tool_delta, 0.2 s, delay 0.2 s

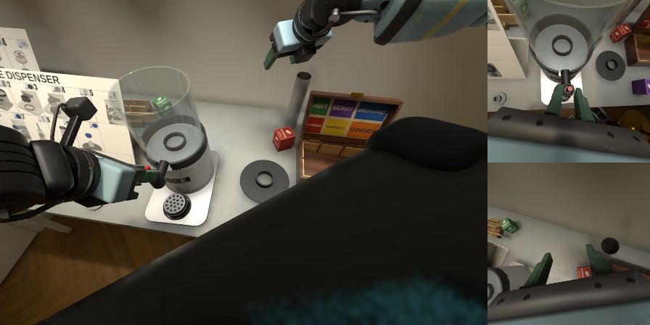R 95 263 486, -23 81 54, 93 1 38, 65. L -191 321 189, 20 84 50, 93 0 -36, 21. Base. Camera 544, 0 83 55, 100 0 0

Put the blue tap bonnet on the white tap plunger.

L513484458503501497500 B500500500
